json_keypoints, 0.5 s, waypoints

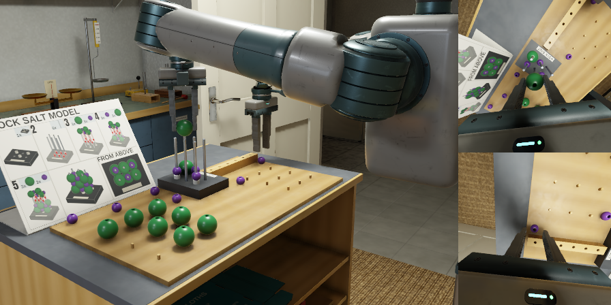R 681 -344 74, 0 0 -100, 1 100 0, 44. L 709 -2 207, 1 0 -100, -71 -70 -1, 47. Base. Camera -219 942 502, 61 -75 -27, -78 -63 -2
{"right": {"points": [680.9, -344.3, 194.5, 681.2, -376.1, 74.4, 681.8, -312.2, 74.5]}, "left": {"points": [708.8, -2.4, 326.8, 685.7, -25.6, 206.6, 733.3, 21.5, 207.0]}, "base": [0.0, 0.0, 0.000]}

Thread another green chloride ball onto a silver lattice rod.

{"right": {"points": [680.4, -344.4, 193.9, 680.7, -376.2, 73.9, 681.3, -312.3, 74.0]}, "left": {"points": [710.0, -1.5, 266.9, 688.6, -23.0, 146.7, 732.6, 20.6, 147.1]}}
